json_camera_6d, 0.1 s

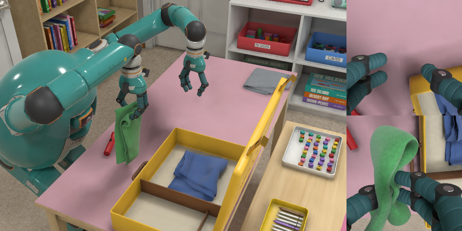R -120 -4 1286, 2 82 57, 88 25 -39, 3, tips 0 -25 144, 12 -4 143, -12 -4 144. L 77 -97 1523, 0 82 58, 72 40 -57, 39, tips 0 28 146, 12 -28 147, -12 -27 146. Base. Camera 978, -1 -82 -58
{"right": {"position": [-0.120, -0.004, 1.286], "rotation": [0.465, -0.516, 0.719, 0.885, 0.252, -0.391], "gripper": 0.003, "thumb": [0.000, -0.025, 0.144], "index": [0.012, -0.004, 0.143], "middle": [-0.012, -0.004, 0.144]}, "left": {"position": [0.077, -0.097, 1.523], "rotation": [0.695, -0.417, 0.586, 0.719, 0.398, -0.570], "gripper": 0.039, "thumb": [0.000, 0.028, 0.146], "index": [0.012, -0.028, 0.147], "middle": [-0.012, -0.027, 0.146]}, "base": [0.000, 0.000, 0.000]}

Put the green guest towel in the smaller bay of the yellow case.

{"right": {"position": [-0.120, -0.005, 1.287], "rotation": [0.465, -0.515, 0.720, 0.885, 0.252, -0.391], "gripper": 0.000, "thumb": [0.000, 0.006, 0.130], "index": [0.012, -0.022, 0.131], "middle": [-0.012, -0.026, 0.130]}, "left": {"position": [0.077, -0.098, 1.524], "rotation": [0.695, -0.416, 0.587, 0.719, 0.397, -0.570], "gripper": 0.038, "thumb": [0.000, 0.029, 0.146], "index": [0.012, -0.027, 0.147], "middle": [-0.012, -0.028, 0.146]}, "base": [0.003, -0.009, 0.000]}
